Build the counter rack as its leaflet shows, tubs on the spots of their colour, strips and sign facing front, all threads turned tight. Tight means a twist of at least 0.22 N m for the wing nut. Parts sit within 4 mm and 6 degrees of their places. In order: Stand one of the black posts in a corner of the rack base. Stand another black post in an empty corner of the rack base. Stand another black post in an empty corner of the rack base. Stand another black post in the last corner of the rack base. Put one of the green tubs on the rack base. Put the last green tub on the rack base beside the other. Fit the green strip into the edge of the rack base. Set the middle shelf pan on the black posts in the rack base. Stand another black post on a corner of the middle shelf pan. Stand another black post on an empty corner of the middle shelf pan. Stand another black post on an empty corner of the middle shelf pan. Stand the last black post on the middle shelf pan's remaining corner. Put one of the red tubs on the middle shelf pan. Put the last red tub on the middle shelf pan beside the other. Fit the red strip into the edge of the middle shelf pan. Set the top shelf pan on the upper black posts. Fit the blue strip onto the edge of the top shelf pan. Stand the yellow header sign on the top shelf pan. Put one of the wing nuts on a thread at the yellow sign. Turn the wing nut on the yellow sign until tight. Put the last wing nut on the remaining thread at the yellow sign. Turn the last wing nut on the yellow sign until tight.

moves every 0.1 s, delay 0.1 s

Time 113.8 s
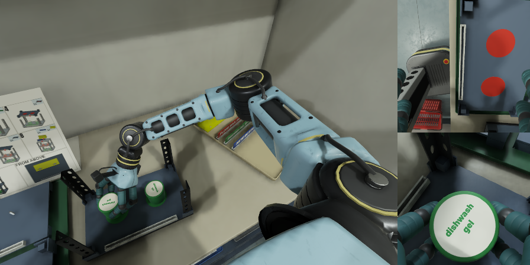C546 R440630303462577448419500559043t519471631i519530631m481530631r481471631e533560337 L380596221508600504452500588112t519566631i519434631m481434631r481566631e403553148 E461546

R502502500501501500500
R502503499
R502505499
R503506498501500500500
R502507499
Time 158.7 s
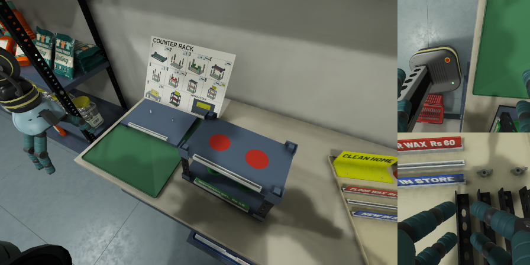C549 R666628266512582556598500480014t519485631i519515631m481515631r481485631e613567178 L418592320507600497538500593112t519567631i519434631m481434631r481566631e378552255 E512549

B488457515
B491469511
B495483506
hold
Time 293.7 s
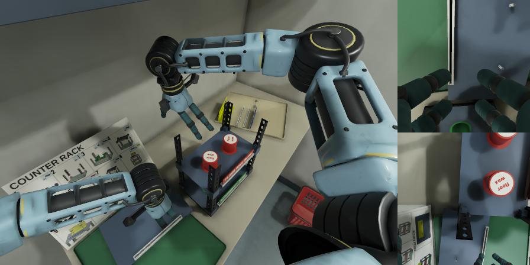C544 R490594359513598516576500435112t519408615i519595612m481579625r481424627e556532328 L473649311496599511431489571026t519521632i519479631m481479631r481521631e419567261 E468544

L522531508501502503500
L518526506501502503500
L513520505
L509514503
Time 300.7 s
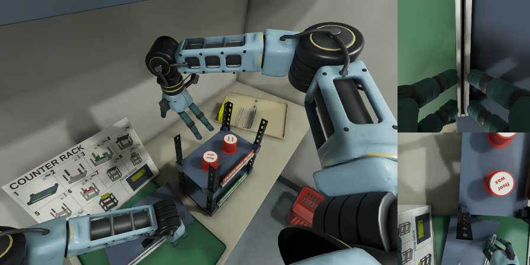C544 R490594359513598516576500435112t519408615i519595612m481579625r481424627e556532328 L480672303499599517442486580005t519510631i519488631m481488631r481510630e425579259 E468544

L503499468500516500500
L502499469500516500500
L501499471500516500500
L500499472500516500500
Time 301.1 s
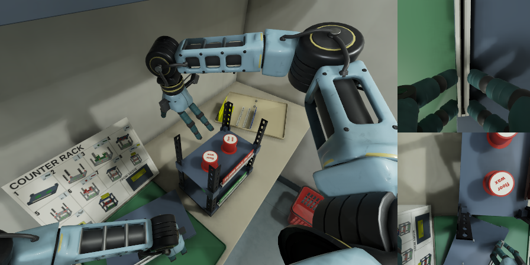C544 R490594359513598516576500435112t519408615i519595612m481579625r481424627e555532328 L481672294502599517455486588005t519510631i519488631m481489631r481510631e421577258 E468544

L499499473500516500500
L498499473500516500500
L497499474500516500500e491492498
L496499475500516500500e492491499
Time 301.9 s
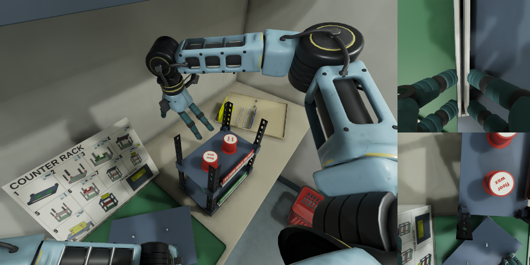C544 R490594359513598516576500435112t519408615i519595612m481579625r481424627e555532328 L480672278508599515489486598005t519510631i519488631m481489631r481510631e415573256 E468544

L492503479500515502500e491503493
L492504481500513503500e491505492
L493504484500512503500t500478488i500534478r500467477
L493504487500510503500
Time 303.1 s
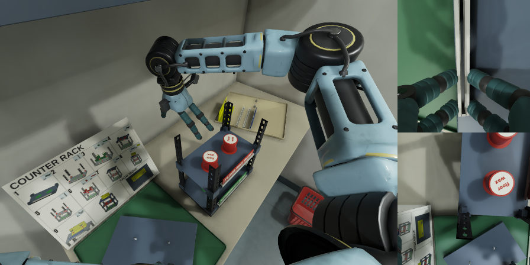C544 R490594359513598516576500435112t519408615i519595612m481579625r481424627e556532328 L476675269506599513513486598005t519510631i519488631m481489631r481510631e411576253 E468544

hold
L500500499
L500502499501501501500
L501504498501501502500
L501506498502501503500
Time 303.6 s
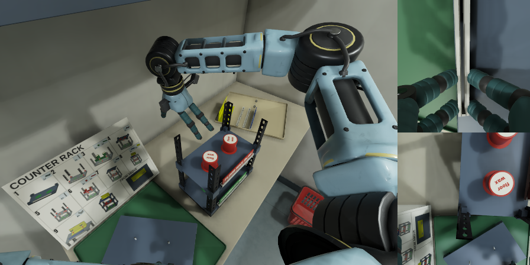C544 R490594359513598516576500435112t519408615i519595612m481579625r481424627e556532328 L475675269506599513513487598005t519510631i519488631m481489631r481510631e411576253 E468544

L501506498501500503500
L501505499501500503500
L500503499
hold
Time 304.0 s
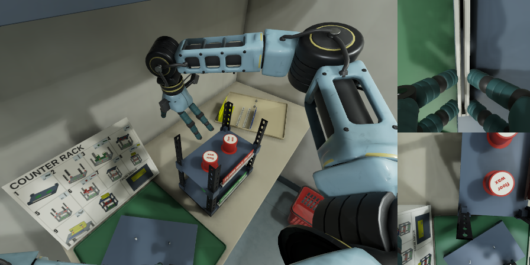C544 R490594359513598516576500435112t519408615i519595612m481579625r481424627e555532328 L476677269503599514514486598005t519510631i519488631m481489631r481510631e413578254 E468544

hold
hold
Lt500509500i500497499m500496499r500503499
Lt500518503i500488503m500489502r500511502
Lt500525504i500486503m500486503r500514503
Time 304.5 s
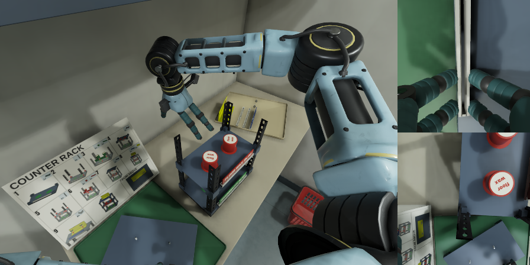C544 R490594359513598516576500435112t519408615i519595612m481579625r481424627e555532328 L476678269502599514514486598010t519513630i519487630m481488630r481512630e414578254 E468544

Lt500525503i500486503m500486503r500514503
Lt500526500i500486502m500486502r500514502
L500501499t500526497i500485501m500486501r500514501
Lt500526495i500485501m500485501r500515501
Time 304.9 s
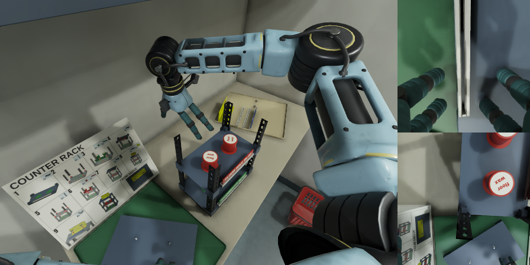C544 R490594359513598516576500435112t519408615i519595612m481579625r481424627e555532328 L476678269502599514514486598059t519546634i519471634m481471634r481527633e414578254 E468544

Lt500525492i500485500m500485500r500515500
Lt500524490i500485499m500485499r500515499
Lt500519490i500485498m500485498r500515498
Lt500514491i500485497m500485497r500515497
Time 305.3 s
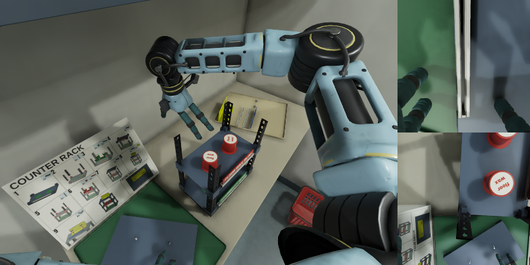C544 R490594359513598516576500435112t519408615i519595612m481579625r481424627e555532328 L476678269502599514514486598108t519577625i519453634m481454634r481544634e414578254 E468544

Lt500511493i500485497m500485497r500515497
Lt500508495i500486496m500488497r500511498
Li500486495m500491498r500508498
Li500486494m500493498r500507499
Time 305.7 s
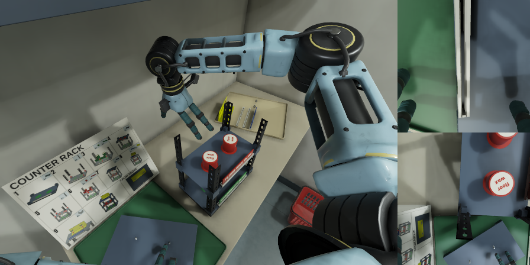C544 R490594359513598516576500435112t519408615i519595612m481579625r481424627e555532328 L476678269502599514514486598112t519592616i519436631m481438631r481560631e414578254 E468544

R498499494500501500500 L500497498i500486494m500494499r500506499
R496500489500503501500 L500493498i500488494m500495499r500505499
R492501481499506501500 L500488499500499500500i500490494m500495499r500506499
R488502473498508502500 L500484499i500491494m500494498r500506498
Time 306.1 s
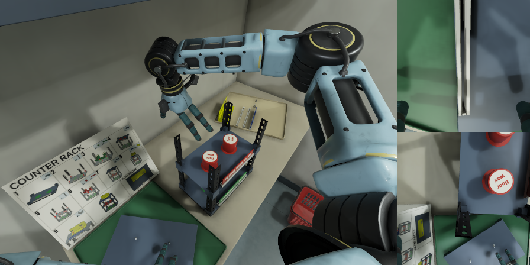C544 R489594358513598515575500434112t519408615i519595612m481579625r481424627e555532328 L476677269502599514514486598112t519592615i519421624m481431629r481567630e413578254 E468544

R483504462497512503500 L499478500i500493496m500494498r500506498
R480507453497515503500 L497474500i500495497m500494498r500506498
R481512445496518504500 L489474504i500496497m500496498r500505498
R484518441496520504500 L479477509499500499500i500495496r500504498e482473496
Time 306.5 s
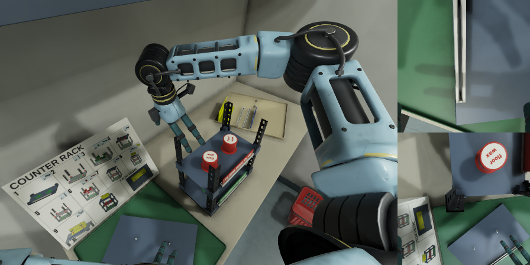C544 R484596347512599512566501425112t519408615i519595612m481579625r481424627e553532328 L475670269502599514513486598112t519592615i519413619m481424627r481574627e412575254 E468544

R489525440496521505500 L469485514498500499500e479474492
R494531440496521506500 L462493518497500499500e475482485
R500536443496521506500 L458499520497500499500e474492479
R505541446496520506500 L456501520497500499500e475494478
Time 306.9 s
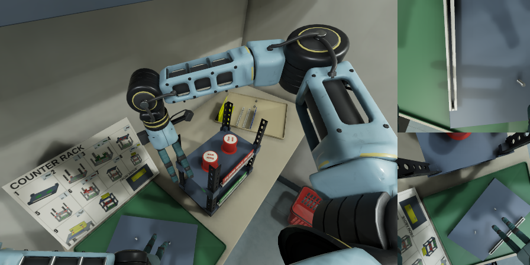C544 R481604330509599506548501412112t519408615i519595612m481579625r481424627e551533329 L466666274503599512513488598112t519592615i519409615m481423626r481577626e406567252 E468544

R510545450496519505500 L456502520497499498500e476500475
R513548453497518505500 L456503520497499499500e479501477
R517550456497517505500 L455503521497499499500
R519552459498516505500e503520504 L455503521497500499500
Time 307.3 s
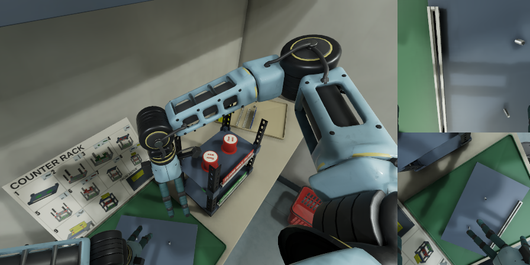C544 R483617315504600502529501404112t519408615i519595612m481579625r481424627e551537330 L453667280504600508512491599112t519592615i519408615m481423626r481577626e398567245 E468544

R522553462498515505500e504521504 L455503521497500499500
R523554465498514505500 L456502521497500498500
R525555467499514504500 L456502521497499499500
R525555469499513504500 L456502521497499499500
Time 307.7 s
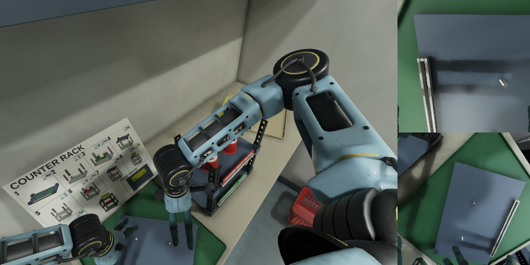C544 R489634304499600501514501401112t519408615i519595612m481579625r481424627e552544331 L440668287506600505512495599112t519592615i519408615m481423626r481577626e395566241 E468544

R527555470499512504500e510543500 L457502520498499499500
R528555472499511504500e518553496 L459502519498500499500
R529554474500511504500e523555493 L463502517498500499500
R528552477500510504500e526555488 L467502515498500499500
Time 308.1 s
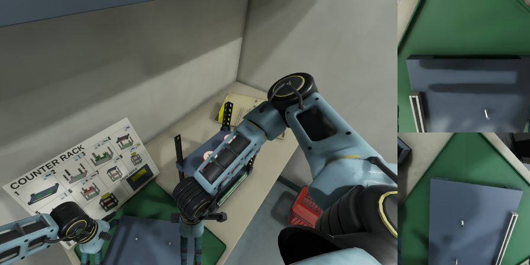C544 R497651295496600500501500400112t519408615i519595612m481579625r481424627e554556332 L427669293507600502512498599112t519592615i519408615m481423626r481577626e394566239 E468544

R525546480500509503500e524547487 L473501512
R521539483500508502500e520538487 L477501510499500499500
R516529488501506502500e515527489 L483501507499500500500
R512520491e512519491 L488501505
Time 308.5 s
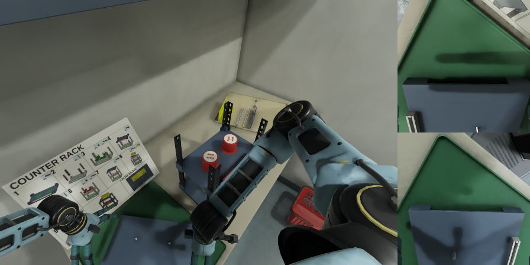C544 R504665289493600500491500400112t519408615i519595612m481579625r481424627e561571328 L418669297509600500512499599112t519592615i519408615m481423626r481577626e394568239 E468544

R507512494
R504506497500501501500 L497500501
hold
hold
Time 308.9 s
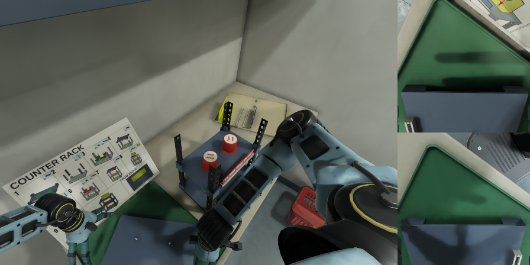C544 R506669288491600501489500401112t519408615i519595612m481579625r481424627e564576326 L416669298509600499512500599112t519592615i519408615m481423626r481577626e394568240 E468544

L500499499
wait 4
R499500499 L501499499
hold
hold
hold
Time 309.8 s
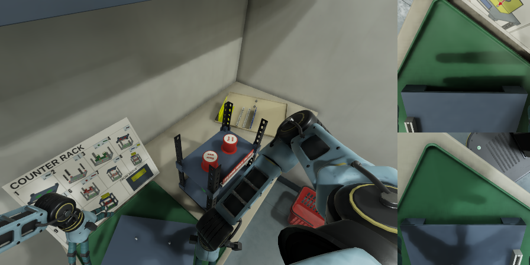C544 R506669288491600501488500401112t519408615i519595612m481579625r481424627e564576326 L416669298508600499512500599112t519592615i519408615m481423626r481577626e394568240 E468544

hold
R500503499 L501503499
R500507499 L501508499
R500515500 L502516500
R499523500 L502523500
R499528501 L502528500
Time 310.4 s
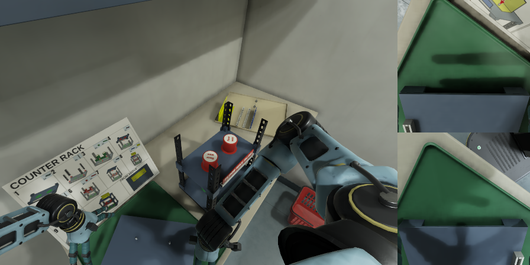C544 R506672288491600501489500401112t519408615i519595612m481579625r481424627e563578325 L416672299509600499512500599112t519592615i519408615m481423626r481577626e396571241 E468544

R499530500 L502530500500500500500
R499525500e488511497 L502525499
R500519499e490509497 L502519499
R500511499
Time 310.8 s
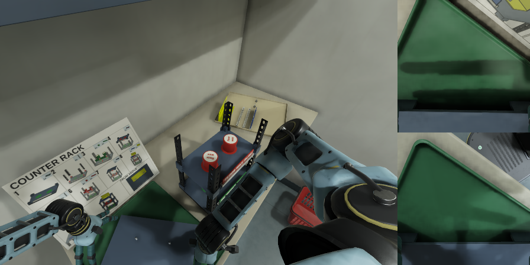C544 R505680288491600501489500401112t519408615i519595612m481579625r481424627e561582324 L416680299509600498512501599112t519592615i519408615m481423626r481577626e399576242 E468544

L501505498
R500502499
hold
hold
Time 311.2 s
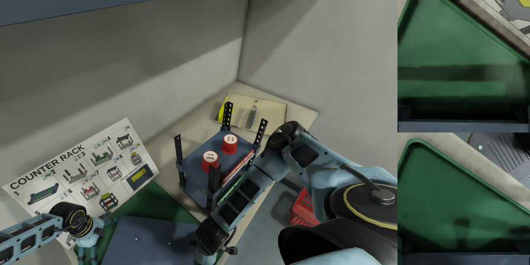C544 R505683288491600501489500401112t519408615i519595612m481579625r481424627e560583324 L417683299509600499512500599112t519592615i519408615m481423626r481577626e400578242 E468544

hold
R498499499 L503500499
R495499500 L505500499
R493499500 L508499498
R493500500 L508499498
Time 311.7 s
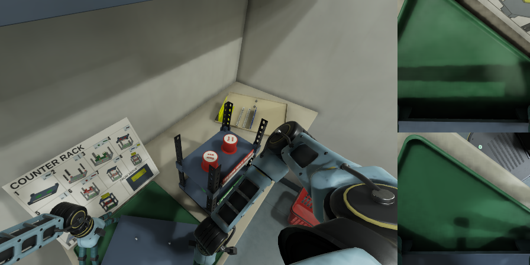C544 R504683288491600501489500401112t519408615i519595612m481579625r481424627e559583324 L417683299509600499512500599112t519592615i519408615m481423626r481577626e400578243 E468544

R493500500 L508499498
R492500500501500500500m500502498 L509499498m500501501
Lr500500501
Lm500502501
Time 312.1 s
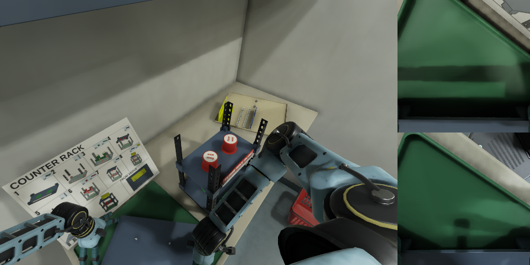C544 R504683288492600501488500401112t519408615i519595612m481579625r481423627e558584324 L418683298508600499512500599112t519592615i519408615m481423626r481577626e400577243 E468544

L509500499r500499501
L509500499m500501500
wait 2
R492496501 L510497498
R492492501 L510493498
R491484501 L510485498
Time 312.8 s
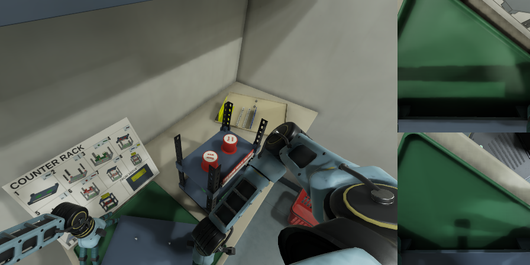C544 R504683288492600501488500401112t519408615i519595612m481579624r481423627e558584324 L418683299508600499512500599112t519592615i519408615m481423626r481577626e400577243 E468544

R490476501 L510478498500499499500
R490468503500499501500 L509469497500498499500
R488462505500497501500e500479509 L507463496500497499500
R485457508500496501500e499474511 L504458495500496499500
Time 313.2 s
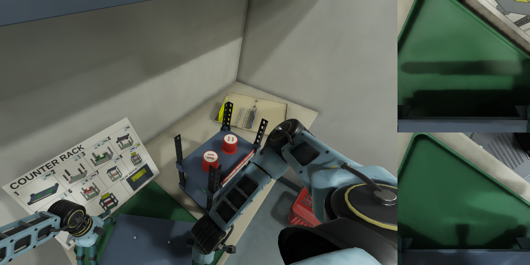C544 R504678288493600501488500401112t519408615i519595612m481579624r481424627e560581324 L418678298508600499511500599112t519592615i519408615m481423625r481577626e398574241 E468544

R482454512500494501500e497472511 L500455494500494499500m500501501r500502498
R479452515500493501500e497471510 L498454492499492498500r500505496
R478452517500492501500e498471509 L496454491499491498500m500502502
R476452517500491501500e497470509 L496454491499491498500m500503502
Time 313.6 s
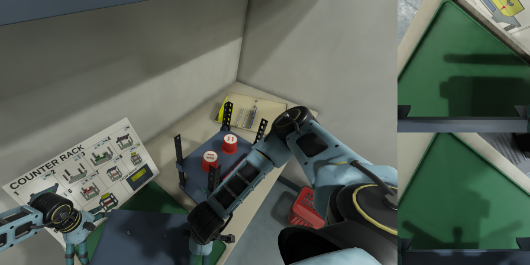C544 R501665291493600501494500400112t519408615i519595612m481579624r481424627e561573327 L415665297507600500506500600112t519592615i519408615m481422625r481577626e392565237 E468544

R476452517500491501500e494472507 L496454491500490499500m500503502r500504497
R476452518500491502500m500501499e495471506 L496453491500490499500r500503498
R477451518500490502500 L498453491500490498500
R478451518500490502500m500502499e497480502 L500452492500490498500e492474483
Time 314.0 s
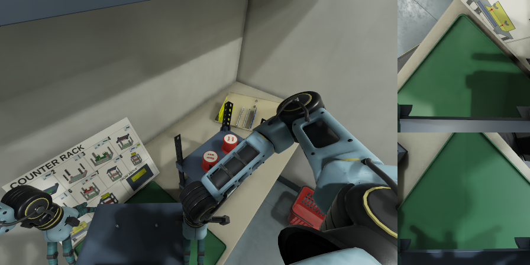C544 R497652297493600500503500400112t519408615i519595612m481578625r481423626e562565329 L410651294507600500497500600112t519592615i519408615m481423627r481578625e388557231 E468544

R481450518500490501500e499475502 L503452492500490498500
R484450519500490501500e502474501 L507452493500490499500e495475484
R487450519500490502500e504472501 L511451494500490499500
R490451519500490502500 L515452495500490499500
